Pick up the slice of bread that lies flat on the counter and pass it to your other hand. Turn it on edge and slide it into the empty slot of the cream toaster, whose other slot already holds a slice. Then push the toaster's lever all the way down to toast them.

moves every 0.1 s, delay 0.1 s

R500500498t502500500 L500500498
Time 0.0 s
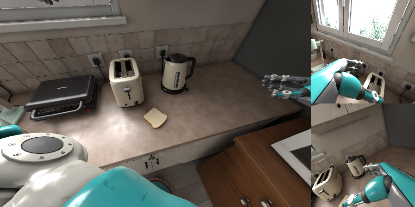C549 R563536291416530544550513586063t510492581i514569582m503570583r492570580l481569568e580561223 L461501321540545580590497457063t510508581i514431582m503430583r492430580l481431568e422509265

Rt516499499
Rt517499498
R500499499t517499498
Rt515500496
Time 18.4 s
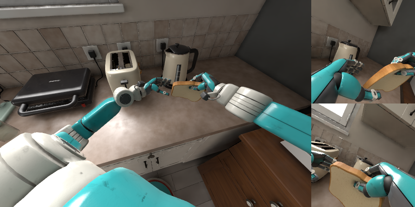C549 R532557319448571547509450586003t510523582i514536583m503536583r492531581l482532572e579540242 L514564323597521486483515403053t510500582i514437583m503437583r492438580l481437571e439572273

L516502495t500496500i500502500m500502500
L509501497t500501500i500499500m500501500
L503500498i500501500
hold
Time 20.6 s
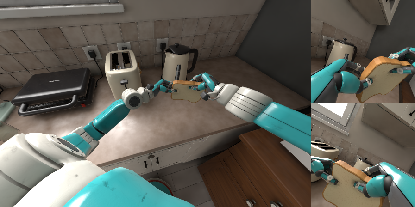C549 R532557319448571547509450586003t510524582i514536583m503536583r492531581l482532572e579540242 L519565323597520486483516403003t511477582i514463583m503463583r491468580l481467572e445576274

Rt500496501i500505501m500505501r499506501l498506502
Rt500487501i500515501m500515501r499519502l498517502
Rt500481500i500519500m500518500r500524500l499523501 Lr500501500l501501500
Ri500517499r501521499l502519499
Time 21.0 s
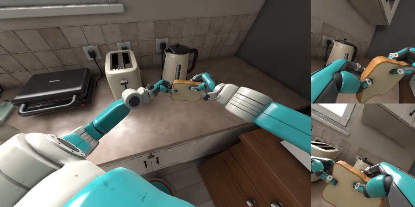C549 R532557319448571547509450586012t510519583i514541584m503542583r491538582l480538574e579540242 L519565323597520486483516403004t510478583i514464583m503464583r491469581l481468572e445576274

Rm500510499l501511498
Rl502506498 Li500502500
Rt500498500m500503500r500502499
Lr501501500
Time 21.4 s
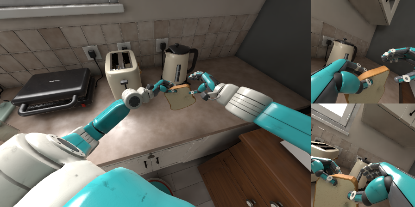C549 R532557319448571547509450586043t510505582i514558583m503558583r492558581l481557573e579540242 L519565323597520486483516403003t510478583i514464583m503464583r491470581l482469572e445576274

R504496496
R509492493 Lt500497499
R517487489 L499496499500498501500r500501499
R524484484 L497492500499496501500
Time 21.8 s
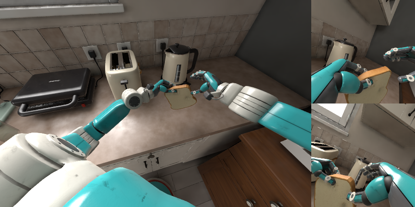C549 R534556318448571547509449586045t510503582i514558583m503558583r492559580l482557572e580538241 L519565323597520486483516403003t510478583i514464583m503464583r492470581l482469572e445576273

R529484478 L493487502499491501500m500501500
R532487473 L490482504498487502500
R532490472 L488478506497484502500
R529493474 L487475508497482502500
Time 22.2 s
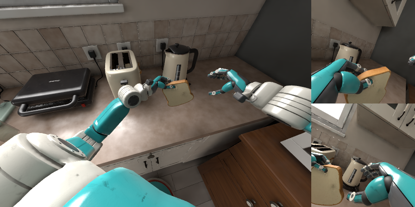C549 R545550309448571547509449586045t510503582i514558583m503558583r492559580l482557572e586530230 L517561325597522498494513401002t510477582i514464583m503465583r492470580l482469572e448578271

R520495481 L486474509497481503500
R512497488 L485474509497481503500
R505499494 L485474509497481502500
L485475508497482502500
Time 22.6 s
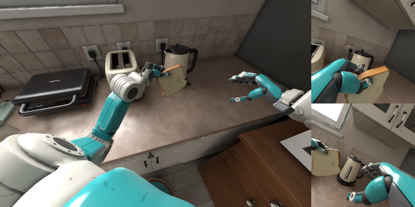C549 R555547302448571548509449586045t510503582i514558583m503558583r492559580l482557572e587522220 L511550330594527522521509403002t510477582i514464583m503465583r492470580l482469572e456580274

L486475508497482502500
L485475508497481503500
L483477510497481503500
L481480512498482503500e506482522
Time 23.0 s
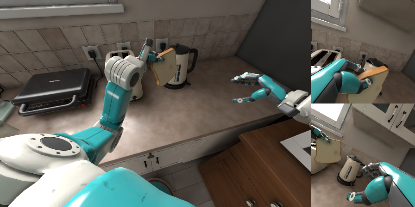C549 R555547301448571547509449586045t510503582i514558583m503558583r492559580l482557572e587522219 L505541333585531543543506410002t510477582i514464583m503465583r492470580l482469572e463576283

L477484516498482502500e501483519
L472489519497482502500
L470493521497483502500
L469497522497485502500
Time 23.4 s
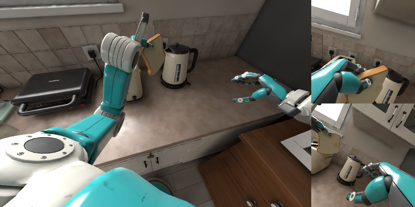C549 R555547301448571547509449586045t510503582i514558583m503558583r492559580l482557572e587521219 L495533342567536564568505427002t510477582i514464583m503465583r492470580l482469572e464568290

L469499522498485502500
L469500522498485502500
L469500523498486503500
L469499523498486503500
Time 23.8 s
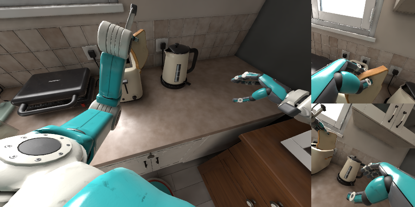C549 R555547301448571547509449586045t510503582i514558583m503558583r492559580l482557572e587521219 L481532352550541576582504443002t510477582i514464583m503465583r492470580l482469572e462565293

L469499522498485502500e494487507
L470500522498485502500
L470500522498486502500
L470499522498486502500
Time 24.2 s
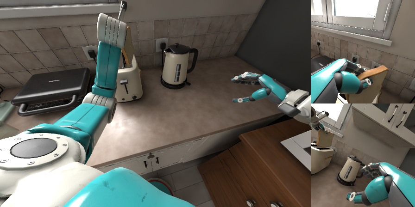C549 R555547301448571547509449586045t510503582i514558583m503558583r492559580l482557572e587522219 L468533363532545583592506462002t510477582i514464583m503465583r492470580l482469572e460560296

L471499521498486502500
L473500519498486502500
L479500515498489501500
L486499509499493501500
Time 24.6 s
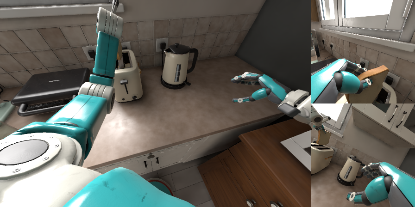C549 R555547301448571547509450586045t510503582i514558583m503558583r492559580l482557572e587522219 L455533373513549586598508481002t510477582i514464583m503465583r492470580l482469572e460553299

L493499503
hold
hold
hold
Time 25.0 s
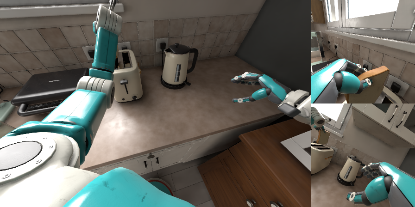C549 R555547301448571547509450586045t510503582i514558583m503558583r492559580l482557572e587522219 L451533376507550586599509487002t510477582i514464583m503465583r492470580l482469572e461550300

hold
hold
hold
hold
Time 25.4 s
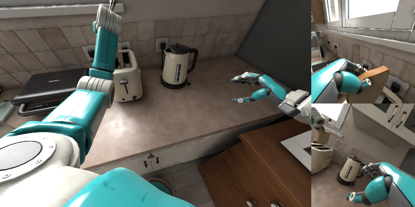C549 R555547301448571547509450586045t510503582i514558583m503558583r492559580l482557572e587522219 L451533376507550586599509487002t510477582i514464583m503465583r492470580l482469572e461550300

hold
R499500498 L500499498499499501500
L499500499499499503500
L499501499497498506500
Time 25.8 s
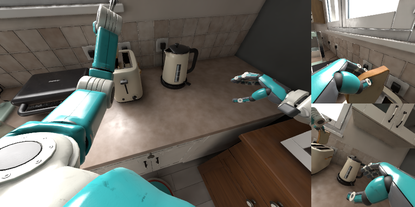C549 R555547301448571547509450586045t510503582i514558583m503558583r492559580l482557572e587522219 L451533376506550586599509488002t510477582i514464583m503465583r492470580l482469572e461550301

L499503500496497508500
L499503501494496510500
L499504502494495512500
L499504502494496512500
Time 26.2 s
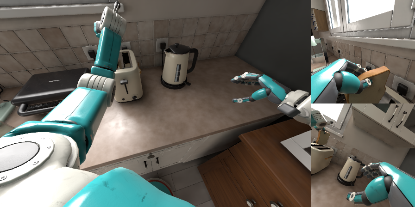C549 R555547301448571547509450586045t510503582i514558583m503558583r492559580l482557572e587522219 L451534377497556583598519491002t510477582i514464583m503465583r492470580l482469572e462548301

L499503501495497510500
L499501499496497506500
L499500498498498504500
L499500498
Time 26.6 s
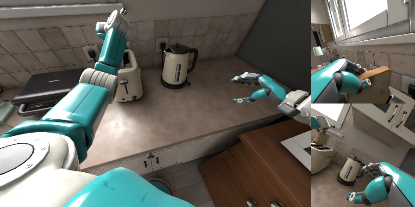C549 R555547301448571547509450586045t510503582i514558583m503558583r492559580l482557572e587522219 L450536378485560579594532493002t510477582i514464583m503465583r492470580l482469572e464545302

hold
hold
hold
hold
